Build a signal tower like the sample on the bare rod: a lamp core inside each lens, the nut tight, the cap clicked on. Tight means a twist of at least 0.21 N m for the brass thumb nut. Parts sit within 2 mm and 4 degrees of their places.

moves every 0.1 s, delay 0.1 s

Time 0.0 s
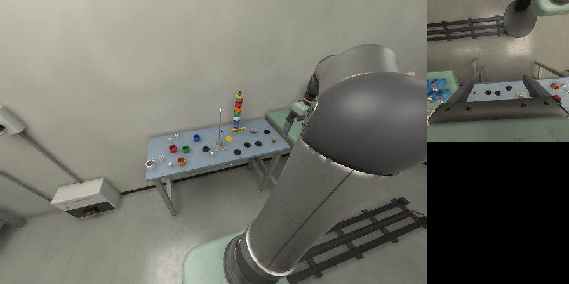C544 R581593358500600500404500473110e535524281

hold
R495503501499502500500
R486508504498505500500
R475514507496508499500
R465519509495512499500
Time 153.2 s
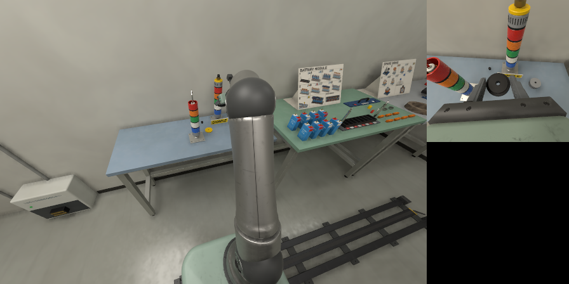C544 R508603441466564569589500545052e516537316

R463467480500494500500
R462466480500495500500
R462466479500495500500
R464467480500495500500
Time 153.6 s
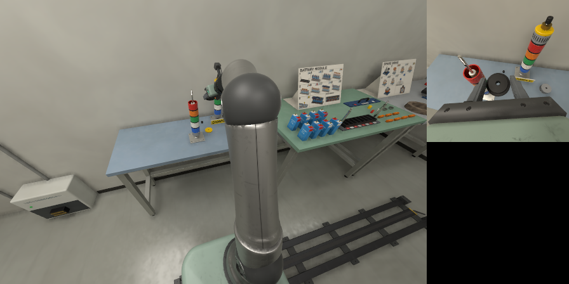C544 R491588432461564566586500552052e513532305

R469471484500495500500
R477479488
R486488493500498501500
R494495497
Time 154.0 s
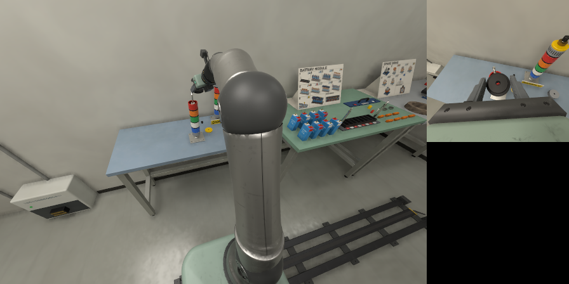C544 R478576425457564563582499557052e512530299

hold
R500500500
hold
R497500503
R493500510
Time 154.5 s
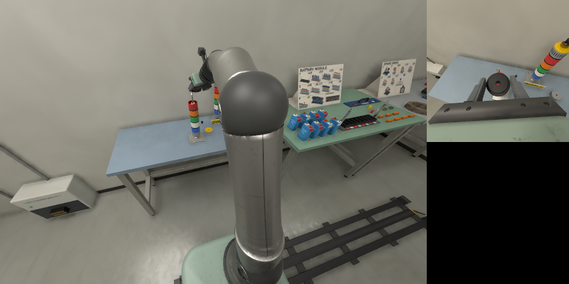C544 R476575424455564563581500558052e512529298

R489501516
R487501519
R488501518
R489504515
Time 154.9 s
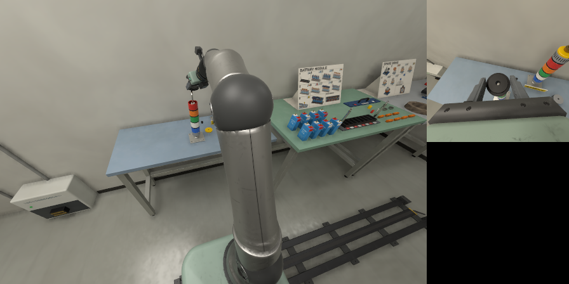C544 R472575430455564562581500558052e508532304

R492506510
R497509505
R500510501
R500513500
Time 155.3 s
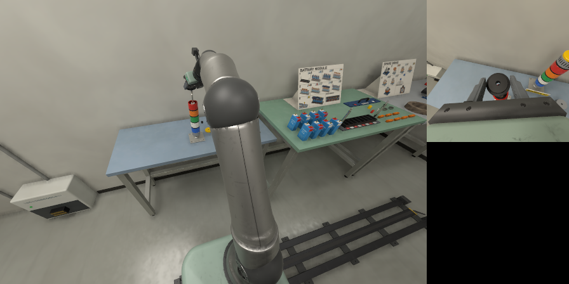C544 R469578435455564563581500558052e506535309

R500520500
R500530500
R500534500
R500530499
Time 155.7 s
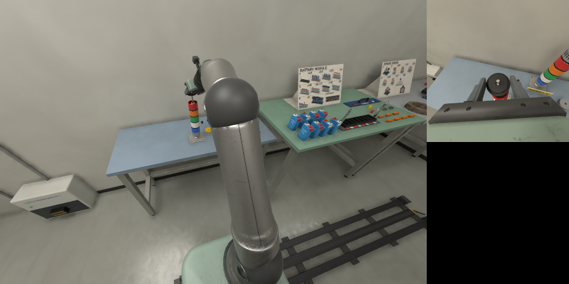C544 R469587435455564563582500558053e506536310

R500521499
R500513500
R500507500
hold
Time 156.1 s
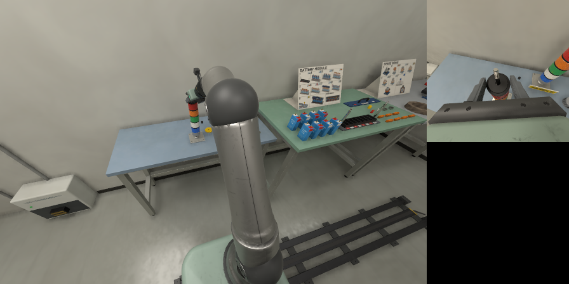C544 R469597435455564563582500558053e506537312

hold
hold
R500500500500500500521
hold
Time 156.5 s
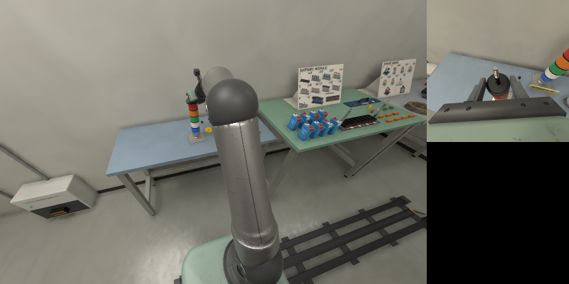C544 R469597435455564563582500558055e506537312

hold
hold
R503499495
R509497488
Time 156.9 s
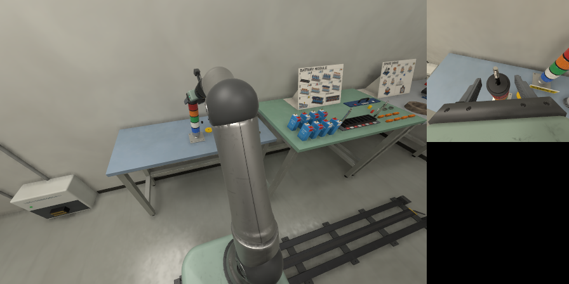C544 R469597435455564563582500558074e506537312

R517498483500499500500
R525505482
R532514489499499500500
R536522501
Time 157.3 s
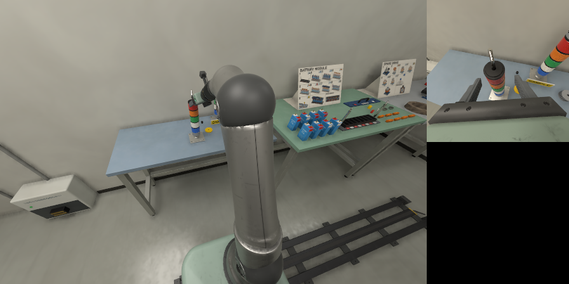C544 R477598428455564562581500559074e511533307

R538529513499501499500
R538531519e505512525
R538530523500502500500
R537530525500503500500
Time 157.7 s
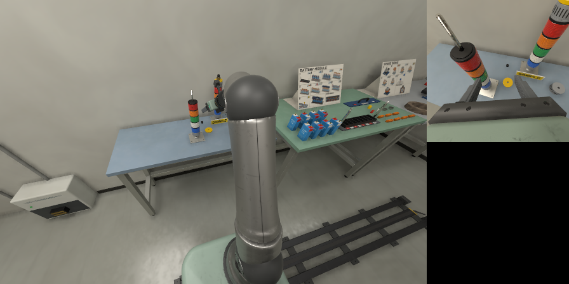C544 R494611434456565562582500558074e515536313

R536529525500503500500
R536529526501503500500
R536529527501503500500
R535528527500503500500
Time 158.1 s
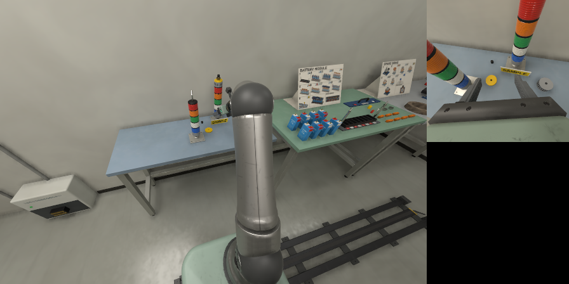C544 R510624445459565564584500554074e520544326

R535528528500504500500
R536528528501504500500
R536528527501504500500
R536527527500504501500
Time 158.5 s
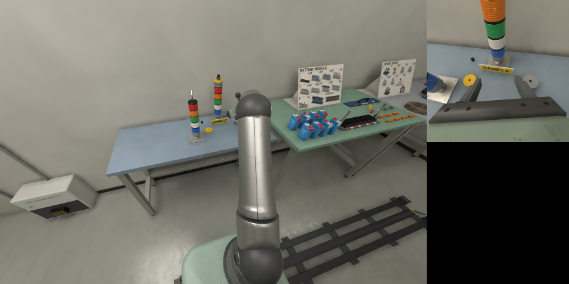C544 R526636457462565566587500550074e526556339

R535527527500504500500
R534526527501504500500
R528522523501504500500
R522516516
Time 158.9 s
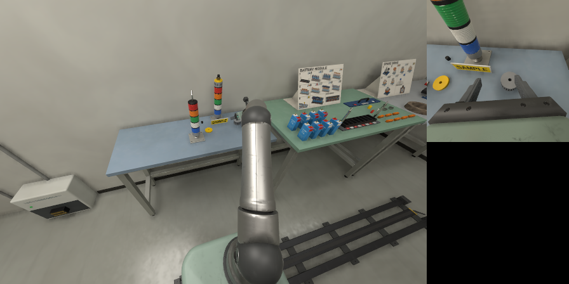C544 R542649470466565568590500544074e535575351

R513509510
R506504504501501500500
hold
hold
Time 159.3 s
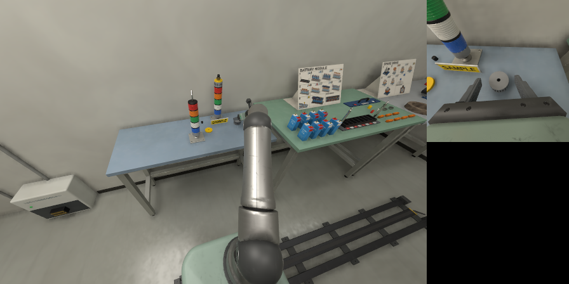C544 R546652472467564569590500543074e537579353

hold
R499505503
R498512506
R496520509
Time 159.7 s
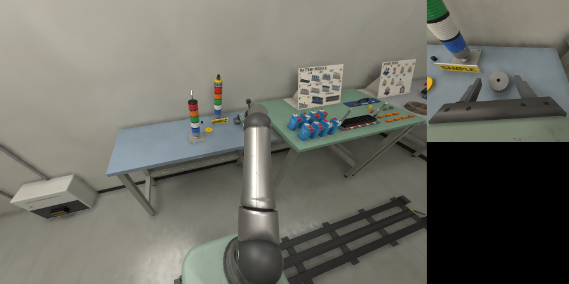C544 R546653473467564569590500543074e537580354

R495521510
R496519508
R497513505
R499507503
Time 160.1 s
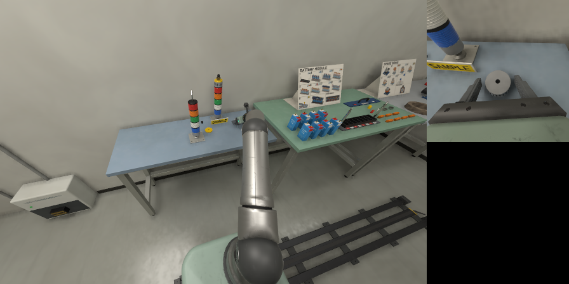C544 R544661477467564569590500543074e538588357

hold
R500500500
hold
R500500500500500500472
hold
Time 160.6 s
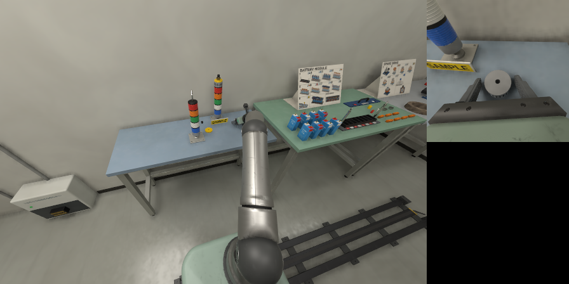C544 R544663477467564569590500543074e538590357

hold
hold
R500498500500500500490
R499489499500500500490e494494499
R496478498500500500490
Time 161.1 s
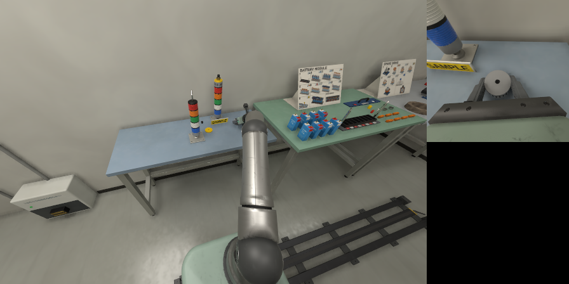C544 R544662477467564569590500543052e538590357

R492468496
R489464493
R485462491500499500500
R483463490
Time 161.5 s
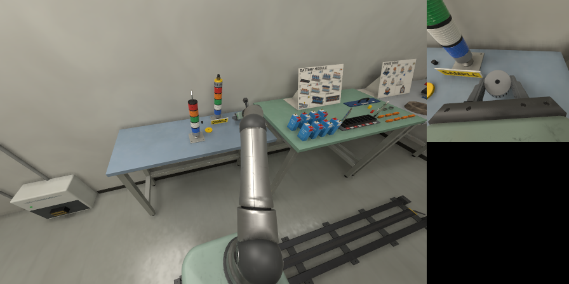C544 R541650476467564570590500543052e534581354

R482465490
R480465489500499500500
R479465488
R478465487500499500500
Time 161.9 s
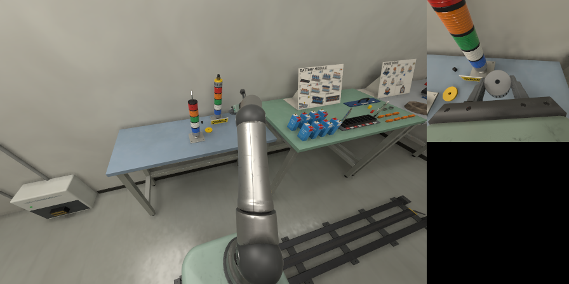C544 R533634471466564569590500544052e528568348

R477466487500498500500
R476465486
R476466486
R476466486500499500500
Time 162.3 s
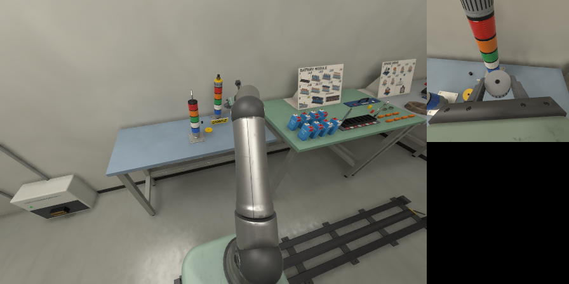C544 R522619465465563569589500546052e522557340

R475466485500498500500
R473466484
R472466484500498500500
R472466484
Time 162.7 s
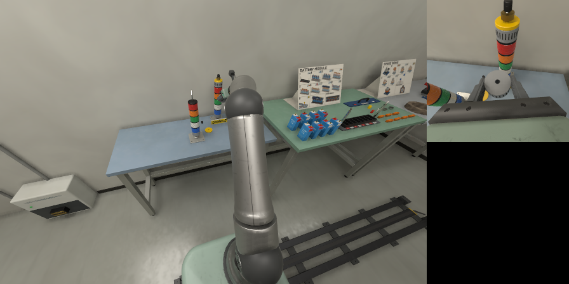C544 R511603459463563568588500547052e517549331

R472466484500498500500
R471466484500498500500
R469466483500498501500e487489481
R467466481500498500500
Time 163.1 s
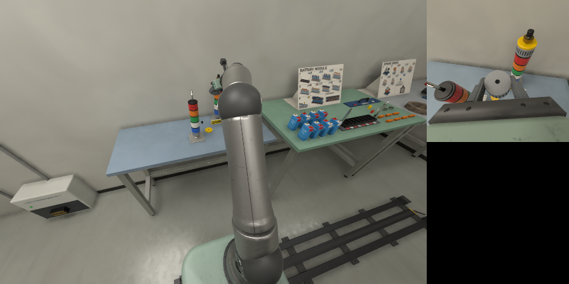C544 R499589451462563567587500550052e512542323

R465469481500497500500
R464471480500497500500
R461479479499496500500
R460487479499496500500
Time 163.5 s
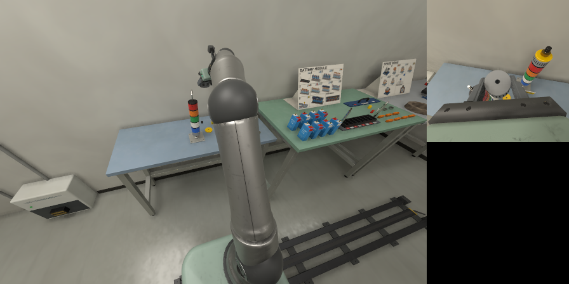C544 R484575443459563566585500553052e507538314

R467498485499496499500
R477506490499497499500
R488507495
R496502498
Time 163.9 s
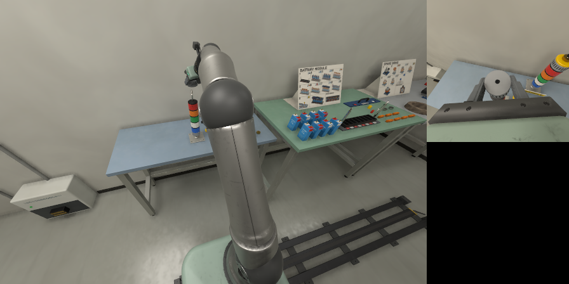C544 R469573436456564563582500558052e504536309

hold
hold
R500507500
R500513500
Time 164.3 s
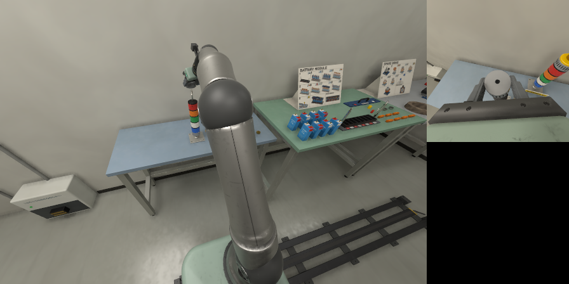C544 R468574436456564562582500558052e503536309

R500514500
R501513500
R501520500
R500528500
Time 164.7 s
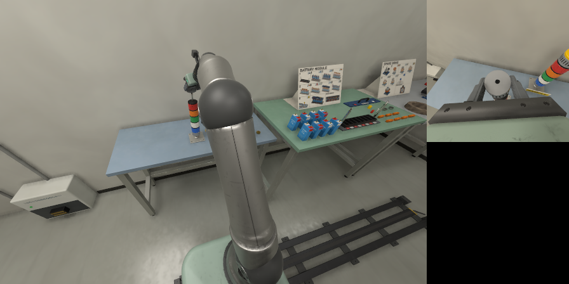C544 R468580436456564562582500558052e503536309

R500530500
R500528500
R500520500
R500512500
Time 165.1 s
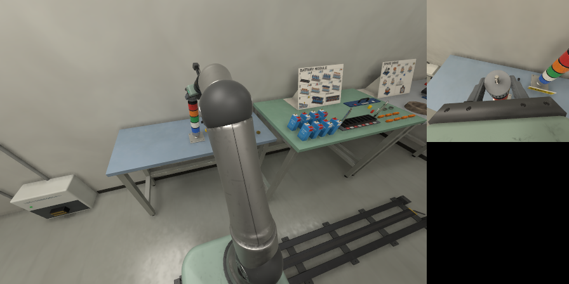C544 R468593436456564562582500558052e504537311

R500505500
hold
hold
R500501500500500500522
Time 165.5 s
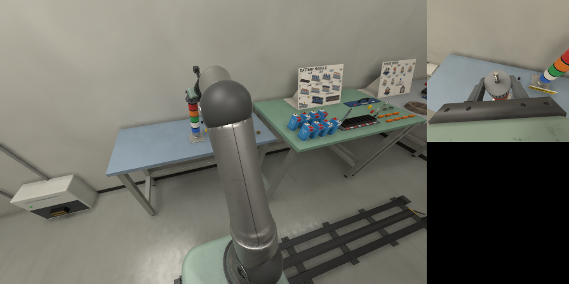C544 R468595436456564563582500558052e504537312

hold
hold
hold
R503500496500499500500
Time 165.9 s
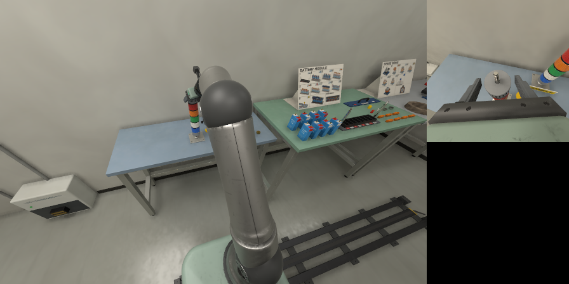C544 R468595436456564563582500558074e504537311

R508500488
R514507483500497500500
R518520481500494500500
R522534487500492500500
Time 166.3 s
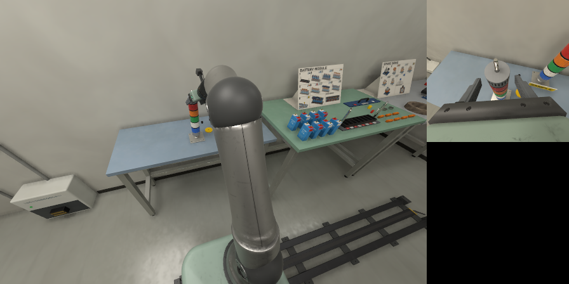C544 R473597430454564561579500561074e507535309

R521541494500490500500
R519546503499489500500e506514527
R518546510499490500500
R516545515500490500500
